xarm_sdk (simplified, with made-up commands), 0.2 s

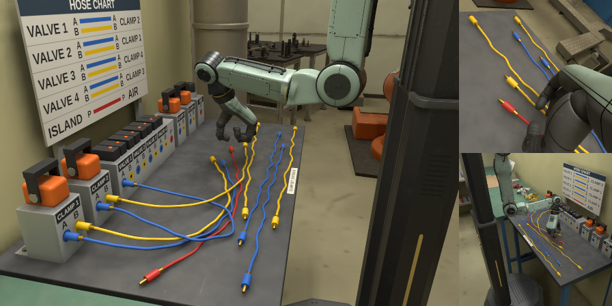R 363 -167 52, 24 -5 -97, -87 -45 -19, 12, tips 22 35 128, 23 78 130, 8 52 90, -14 48 80. Base. Camera 154 866 462, 19 -90 -39, -98 -21 0
arm.set_servo_cartesian([362.8, -167.3, 51.9, -168.7, -8.6, -64.4])
arm.set_gripper_position(86)
arm.move_thumb(21.7, 34.6, 128.5)
arm.move_index(23.3, 78.3, 130.4)
arm.move_middle(7.9, 52.3, 89.5)
arm.move_ring(-13.6, 48.3, 79.8)
base.move(0.0, 0.0, 0.0)

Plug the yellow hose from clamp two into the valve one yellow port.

arm.set_servo_cartesian([344.2, -200.6, 41.7, -170.7, -9.3, -75.8])
arm.set_gripper_position(88)
arm.move_index(23.5, 78.8, 130.0)
arm.move_middle(7.8, 52.7, 88.9)
arm.move_ring(-13.6, 48.4, 79.5)
base.move(0.1, 0.0, 0.0)
